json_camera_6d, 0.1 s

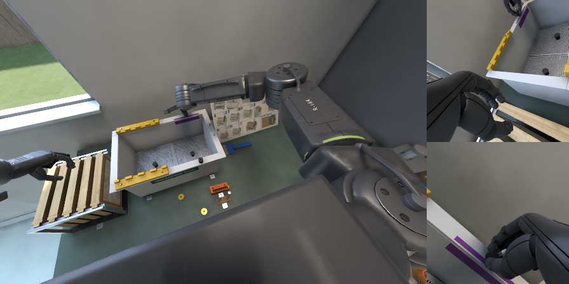R -134 -136 667, 1 50 87, -33 -82 47, 9, tips 13 27 104, 20 47 105, 5 51 105, -9 36 47, -18 35 43. L -460 91 439, 0 54 84, -26 81 -52, 27, tips 12 -20 105, 20 -59 105, 5 -59 105, -8 -34 56, -17 -33 50. Base. Head -19 57. Camera 716, 0 -54 -84
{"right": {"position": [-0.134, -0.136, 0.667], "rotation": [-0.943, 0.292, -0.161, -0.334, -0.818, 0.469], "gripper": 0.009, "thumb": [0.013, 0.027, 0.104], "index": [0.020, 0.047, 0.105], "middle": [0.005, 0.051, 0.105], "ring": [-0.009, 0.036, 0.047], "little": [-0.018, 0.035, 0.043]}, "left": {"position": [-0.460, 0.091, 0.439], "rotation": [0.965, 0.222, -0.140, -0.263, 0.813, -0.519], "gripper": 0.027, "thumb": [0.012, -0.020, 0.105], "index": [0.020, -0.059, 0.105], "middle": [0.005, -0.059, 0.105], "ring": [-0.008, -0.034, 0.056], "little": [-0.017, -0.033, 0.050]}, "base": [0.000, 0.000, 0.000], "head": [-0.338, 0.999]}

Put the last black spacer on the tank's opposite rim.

{"right": {"position": [-0.133, -0.135, 0.668], "rotation": [-0.943, 0.292, -0.161, -0.333, -0.817, 0.470], "gripper": 0.000, "thumb": [0.013, 0.028, 0.103], "index": [0.020, 0.047, 0.105], "middle": [0.005, 0.050, 0.105], "ring": [-0.009, 0.035, 0.048], "little": [-0.018, 0.034, 0.044]}, "left": {"position": [-0.460, 0.091, 0.439], "rotation": [0.965, 0.223, -0.139, -0.263, 0.813, -0.519], "gripper": 0.027, "thumb": [0.012, -0.020, 0.105], "index": [0.020, -0.060, 0.105], "middle": [0.005, -0.060, 0.105], "ring": [-0.008, -0.034, 0.055], "little": [-0.018, -0.033, 0.049]}, "base": [0.000, 0.000, 0.000], "head": [-0.336, 0.999]}
